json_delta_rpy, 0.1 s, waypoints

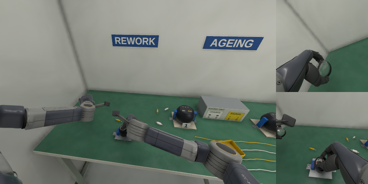R 515 162 865, 11 55 -83, 98 -19 0, 1, tips 16 35 125, 17 57 126, 7 45 63, -10 42 56, -22 42 50. L 625 412 899, 44 30 -85, -69 -49 -53, 51, tips 15 -12 124, 24 -79 125, 6 -79 125, -10 -43 56, -22 -41 51. Base. Camera 122 16 1374, 82 13 -56, 16 -99 0

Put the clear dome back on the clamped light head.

{"right": {"position": {"x": 0.1, "y": -0.1, "z": -2.4}, "grip": 0.00, "thumb": {"thumb_x": 1.3, "thumb_y": 10.1, "thumb_z": -2.7}, "index": {"index_x": 1.3, "index_y": -10.4, "index_z": -3.5}, "middle": {"middle_x": 0.0, "middle_y": 0.1, "middle_z": 0.0}, "ring": {"ring_x": -0.1, "ring_y": 0.2, "ring_z": -0.1}, "little": {"little_x": 0.7, "little_y": -1.0, "little_z": 0.6}}, "left": {"position": {"x": -0.3, "y": -0.2, "z": -0.3}, "rotation": {"roll": -0.1, "pitch": 0.1, "yaw": 0.3}, "grip": 0.38, "thumb": {"thumb_x": 3.4, "thumb_y": -36.0, "thumb_z": -9.0}, "index": {"index_x": -1.6, "index_y": 18.2, "index_z": -3.8}, "middle": {"middle_x": -0.9, "middle_y": 19.2, "middle_z": -6.0}, "ring": {"ring_x": -0.3, "ring_y": 0.6, "ring_z": 0.0}, "little": {"little_x": 0.4, "little_y": 0.0, "little_z": 0.0}}, "base": {"forward": -0.1, "left": 0.1, "turn_left": 0.0}}
